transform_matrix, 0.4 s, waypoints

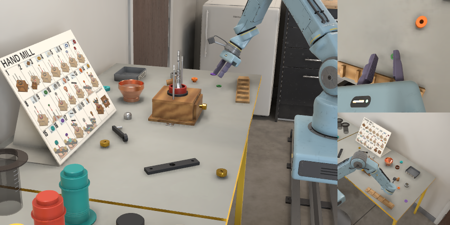R 486 -356 819, 50 30 -81, 51 -86 -1, 37. Base. Camera 230 1432 1312, 23 -91 -35, -97 -25 2
matrix: 0.701 0.507 0.501 0.486 0.409 -0.862 0.301 -0.356 0.584 -0.006 -0.812 0.819; gripper: 0.037
base: 0.000 0.000 0.000

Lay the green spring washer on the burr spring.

matrix: 0.701 0.506 0.502 0.484 0.410 -0.862 0.297 -0.374 0.584 -0.003 -0.812 0.807
base: 0.000 -0.001 0.000
